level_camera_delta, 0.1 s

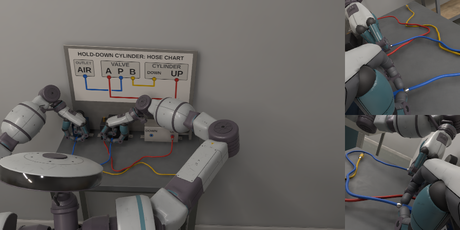R -251 962 1201, -26 95 -19, -97 -26 1, 0, tips 24 45 133, 27 70 136, 9 56 81. L -416 961 1201, 0 98 -19, -100 0 1, 0, tips 25 -44 133, 27 -70 136, 9 -55 81. Camera 995, 3 55 83, 100 -5 0

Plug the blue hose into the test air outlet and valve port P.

R498502507496499500500t504524486i506476481m500500501 L503501508496501500500t503476486i505524482m500500500
